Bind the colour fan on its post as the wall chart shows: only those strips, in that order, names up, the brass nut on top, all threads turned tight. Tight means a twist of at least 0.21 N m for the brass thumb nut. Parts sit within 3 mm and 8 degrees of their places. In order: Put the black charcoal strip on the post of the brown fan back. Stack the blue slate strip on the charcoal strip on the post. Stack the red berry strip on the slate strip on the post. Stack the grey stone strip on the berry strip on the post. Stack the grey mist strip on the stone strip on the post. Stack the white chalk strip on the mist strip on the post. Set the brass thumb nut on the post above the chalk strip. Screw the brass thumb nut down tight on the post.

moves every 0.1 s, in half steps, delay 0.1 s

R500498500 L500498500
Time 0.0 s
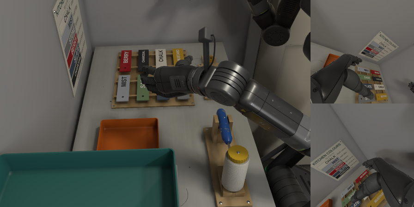C541 R517621527439544434431512571096t515488623i521606624m504606625r487607622l472604602e610660535 L506625429494533594597481513096t515512623i521394624m504394625r487393622l472396602e600642369

B499503502
B498512508
B495524515
B492537523
B490546529
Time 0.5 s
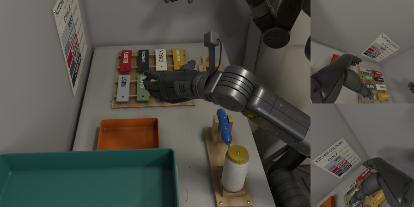C541 R517621519441544432429513569096t515488623i521606624m504606625r487607622l472604602e610660530 L508625421491534594597481516096t515512623i521394624m504394625r487393622l472396602e604642364

R507494490 L507498490 B488554534
B487558537
B487560538
B487559538
B487555536
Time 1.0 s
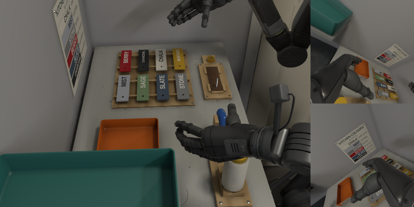C541 R523620475450544425420512559096t515488623i521606624m504606625r487607622l472604602e613660500 L527625376479533592594481529096t515512623i521394624m504394625r487393622l472396602e627642335

B489549532
B491540526
B494530519
B496518511
hold
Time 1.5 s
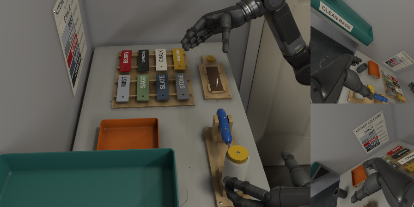C541 R531620443458544421415512551096t515488623i521606624m504606625r487607622l472604602e619660475 L545625345470533589591481538096t515512623i521394624m504394625r487393622l472396602e650642313

hold
hold
hold
hold
hold
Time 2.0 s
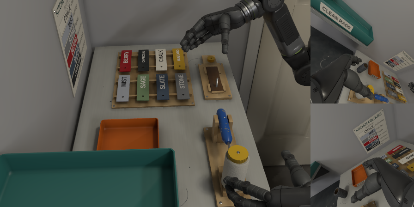C541 R530621443458544420415512551096t515488623i521606624m504606625r487607622l472604602e619660474 L545625346470534589591481538096t515512623i521394624m504394625r487393622l472396602e652642311

hold
hold
hold
hold
Ri499500500m500490500r500497501
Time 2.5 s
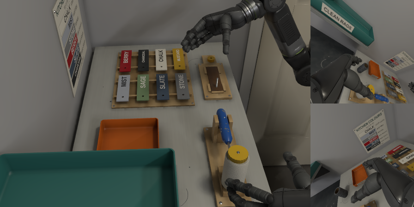C541 R531620443458544420415512551096t515488623i521606624m504606625r487607622l472604602e619660474 L545625345470533589591481538096t515512623i521394624m504394625r487393622l472396602e652642311

Ri497500500m500466493r500476499l501488505
Ri495500500m501445471r501442481l505457504
Ri495500500m502451457r502440455l507437480
Rm501473461r502462451l505450456
Rm501492480l503478458
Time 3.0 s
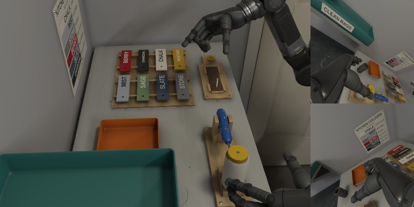C541 R531620443458544420415512551073t515488623i516605624m505547591r489543591l477548596e619660474 L545625345470533589591481538096t515512623i521394624m504394625r487393622l472396602e652642311

Rm501497492r501499488
Rm501500495
Rm500500496r501500498l501500498
R494502511507498499500t500505502i500490502r500501496l500501496e492494528
R481512533520494497500t500510502i500484502e475484561
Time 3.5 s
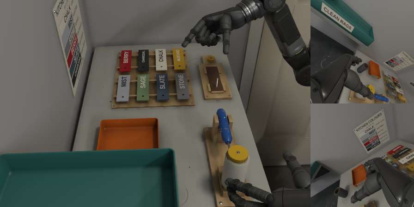C541 R531621443458544420415512551071t515488623i515605624m506544575r490540569l479538563e619660474 L545625345470533589591481538096t515512623i521394624m504394625r487393622l472396602e652642311

R462522559536490492500t500511501i500484501e458470591
R446532582549486487500t500512500i500489500r500500499
R436538597558482487500t500510500i500489500
R434542601563482487500t500511500i500495500
R435540599565482488500t500511500i500496500
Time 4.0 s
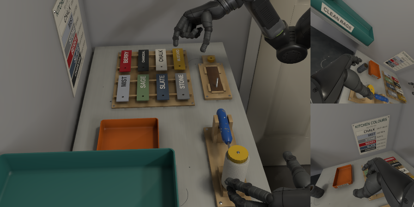C541 R520629461471573438410502544043t515505625i515583626m506543575r490540566l479539559e609653494 L545625345470533589591481538096t515512623i521394624m504394625r487393622l472396602e652642311

R437540596564482486500t499500500
R437542596564482486500t500504500i500491500m500500498r500500499l500500499
R438546594563482487500t500502500i500497500m500500499r499500500l500499500
R436550593565482488500r500500501
R438554589563482487500t500503500m500500501r500500501l500500501
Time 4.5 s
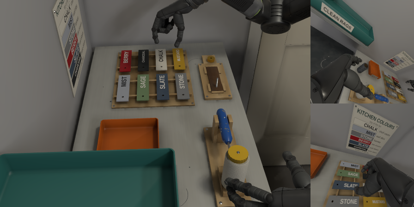C541 R505641486488598481404493527032t515513625i515577626m506543573r490540566l478539559e599636512 L545625346470533589591481538096t515512623i521394624m504394625r487393622l472396602e652642311

R442562585563482487500
R444572582563482487500
R448584574565482488500
R453594566565480488500
R462592552557482489500
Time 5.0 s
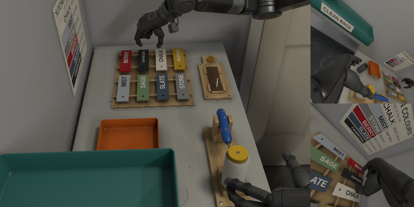C541 R491659510499594533400496509031t515515625i515578626m506543574r490540567l478539560e590626516 L545625346470533589591481538096t515512623i521394624m504394625r487393622l472396602e652642311

R472576537544486493500
R484550519529490497500
R494524503
R501504498506498501500
hold
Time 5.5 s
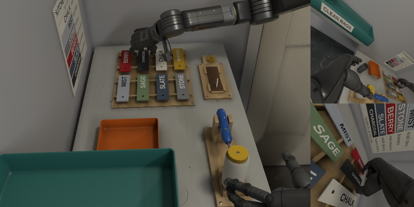C541 R485672518500582558400501499031t515515625i515578626m506543574r490540567l478539560e586627511 L545625345470533589591481538096t515512623i521394624m504394625r487393622l472396602e652642311

hold
R502498496
hold
R502496496
hold
hold
R504496497
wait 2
R500506496499498502500
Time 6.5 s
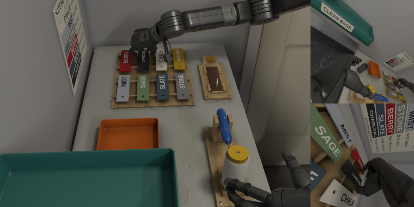C541 R486672518500581558400500499031t515515625i515578626m506543574r490540567l478539560e586628511 L545625345470533589591481538096t515512623i521394624m504394625r487393622l472396602e652642311

R499516493
R501524494
R501522498
R502518501
R503512499
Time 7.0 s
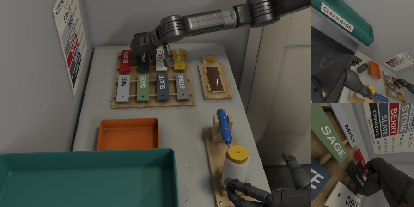C541 R485676517499581558400500498031t515515625i515578626m506543574r490540567l478539560e586629509 L545625345470533589591481538096t515512623i521394624m504394625r487393622l472396602e652642311

hold
R504500497
hold
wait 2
R502496501
R502494501
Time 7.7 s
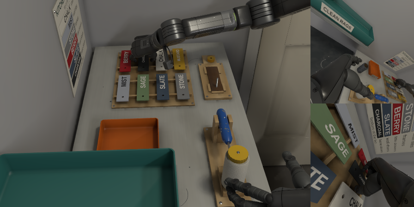C541 R485678517499581558400500498031t515515625i515578626m506543574r490540567l478539560e586630509 L545625346470533589591481538096t515512623i521394624m504394625r487393622l472396602e652642311

hold
hold
hold
Rt500503500i500497500
Rt500508500i500495500
Rt500505500i500495500
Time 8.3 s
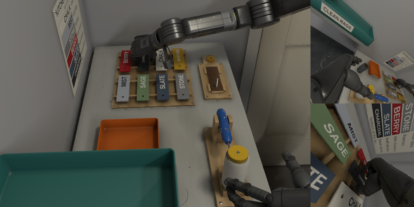C541 R485678517499581558400499498029t515516625i515577626m506543574r490540567l478539560e586630509 L545625346470533589591481538096t515512623i521394624m504394625r487393622l472396602e652642311

Rt500505500i500494500
Rt500501500i500498500
Rt500507499i500493499m500500499r500500498l501500499
Rt501514497i501487497m500500497r500500497l501500497
Rt501518496i502483496
R503494499m500500497r500500497l501500497
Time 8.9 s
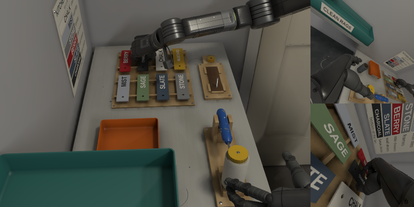C541 R485678517499581558400499498021t515522625i515572625m506543572r490540564l479539558e586630509 L545625346470533589591481538096t515512623i521394624m504394625r487393622l472396602e652642311

R503476499t501518496i502482496m500500497r500500497l501500497
R508458497m500500497r500500497
R531452487m500500497r500500497l500500498
R561458473m500500497r500500497l500500498
R586460461
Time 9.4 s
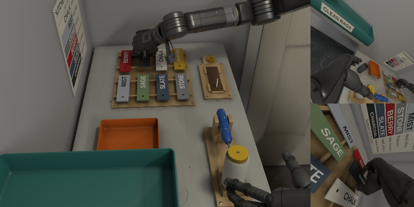C541 R488672516498581558400499498020t515522625i515572625m506543568r490540560l479539554e587628511 L545625345470533589591481538096t515512623i521394624m504394625r487393622l472396602e652642311

R596464458m500500497r500501497l500501498
R601472453
R604482452
R604488450m500501498r499501499l500501499e549494532
R606494451
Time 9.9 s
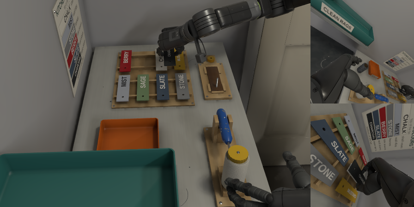C541 R512665505498581558400499498020t515522625i515571625m506544564r490541557l479540552e600627522 L545625345470533589591481538096t515512623i521394624m504394625r487393622l472396602e652642311

R606496451500500500500
R607498450r500502499l500501499
R606500451
R602502451
R588504460
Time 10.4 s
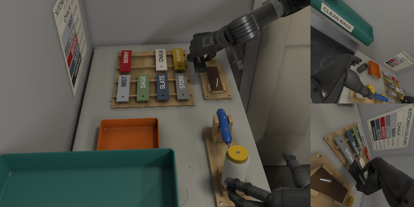C541 R537665493497582558400498497021t515522625i515571625m506544563r490543556l478542550e612628526 L545625346470533589591481538096t515512623i521394624m504394625r487393622l472396602e652642311

R567504467
R539504482
hold
hold
hold
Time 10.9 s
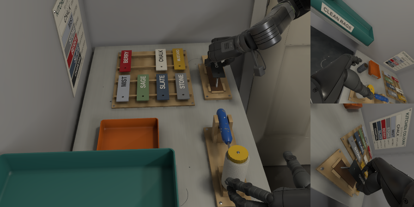C541 R548666488498581558400499498021t515522625i515571625m506544563r490543556l478542550e618630526 L545625345470533589591481538096t515512623i521394624m504394625r487393622l472396602e652642311

hold
hold
R499500497
R499502497
hold
hold
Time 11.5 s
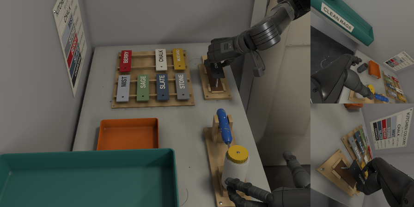C541 R548666488498581558400499498021t515522625i515571625m506544563r490543556l478542550e618631526 L545625346470533589591481538096t515512623i521394624m504394625r487393622l472396602e652642311

hold
R501506498
R501514498
R503518499
R502514501
R503508499
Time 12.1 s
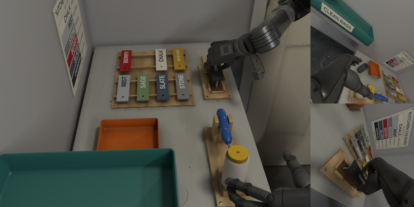C541 R548669488498581558400499498021t515522625i515571625m506544563r490543556l478542550e618631525 L545625345470533589591481538096t515512623i521394624m504394625r487393622l472396602e652642311

R504502500
R504498502
R498498504
R493498501
R492500498
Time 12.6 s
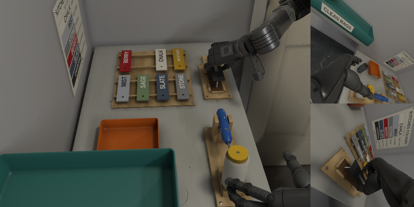C541 R548670489498582558400499498021t515522625i515571625m506544563r490543556l478542550e619631526 L545625346470533589591481538096t515512623i521394624m504394625r487393622l472396602e652642311

R497500494
R500500491e492500498
R506498492
R508500497
R506504501
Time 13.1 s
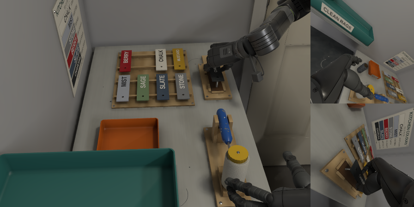C541 R548670487498582558400499498021t515522625i515571625m506544563r490543556l478542550e618631525 L545625345470533589591481538096t515512623i521394624m504394625r487393622l472396602e652642311

R501508503
R497506501
hold
hold
hold
